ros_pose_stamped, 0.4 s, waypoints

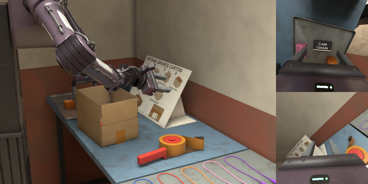R 521 -115 1098, 86 39 -33, 11 -77 -63, 50. L 214 393 911, 0 0 -100, -93 -37 0, 103. Base. Camera 162 -1506 1511, 17 94 -30, 98 -18 -1
right_pose: {position: {x: 0.5206, y: -0.1148, z: 1.0982}, orientation: {x: -0.805, y: 0.125, z: -0.485, w: 0.319}}
right_gripper: {position: 0.0498}
left_pose: {position: {x: 0.2145, y: 0.3929, z: 0.9106}, orientation: {x: -0.828, y: 0.561, z: -0.002, w: 0.001}}
left_gripper: {position: 0.1029}
base: {forward: 0.0000, left: 0.0000, turn_left: 0.000}

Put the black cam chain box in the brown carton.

right_pose: {position: {x: 0.5205, y: -0.1152, z: 1.0982}, orientation: {x: -0.805, y: 0.125, z: -0.485, w: 0.319}}
left_pose: {position: {x: 0.2091, y: 0.3984, z: 0.9018}, orientation: {x: -0.828, y: 0.561, z: -0.003, w: 0.002}}
base: {forward: -0.0001, left: 0.0001, turn_left: 0.000}
